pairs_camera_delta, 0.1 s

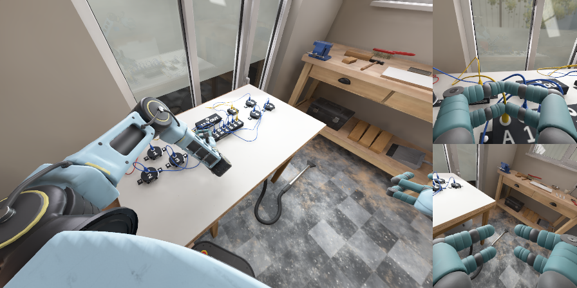R 531 92 389, 36 -42 83, 92 2 -38, 25, tips 19 -21 109, 19 21 109, -19 21 109, -19 -21 109. L -93 -55 698, -50 -63 59, 87 -39 32, 0, tips 19 4 108, 19 -5 108, -19 -6 108, -19 7 109. Base. Head 22 50. Camera 591, 0 -65 -76

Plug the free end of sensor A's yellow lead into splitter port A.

R: position x=+0 y=-1 z=+1 rotation rx=-0.1 ry=+0.0 rz=+0.0 thumb thumb_x=+0 thumb_y=+0 thumb_z=+0 index index_x=+0 index_y=+0 index_z=+0 middle middle_x=+0 middle_y=+0 middle_z=+0 ring ring_x=+0 ring_y=+0 ring_z=+0 | L: position x=+0 y=+6 z=+7 rotation rx=-0.6 ry=+0.0 rz=+0.1 thumb thumb_x=+0 thumb_y=-11 thumb_z=-10 index index_x=+0 index_y=+19 index_z=-18 middle middle_x=+0 middle_y=+17 middle_z=-17 ring ring_x=+0 ring_y=-17 ring_z=-17 | base forward=+0 left=+0 turn_left=+0.0
